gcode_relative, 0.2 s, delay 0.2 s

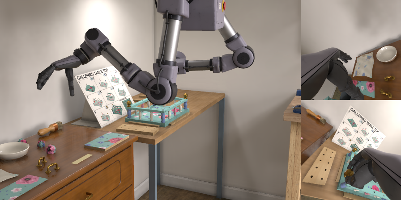R 253 -321 162, 0 -1 -100, 93 -37 0, 19, tips 15 29 124, 22 63 124, 5 63 125, -12 43 56, -28 40 51. L 466 289 316, 12 34 -93, -88 -40 -26, 96, tips 15 12 123, 26 -105 124, 5 -106 125, -16 -106 122, -40 -102 103. Base. Camera -279 1528 604, 29 -93 -23, -96 -29 -1

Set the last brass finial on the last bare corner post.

T1 G91 G1 X-0.4 Y-1.1 Z0.1 A-0.1 B0.1 C8.2 S4.0
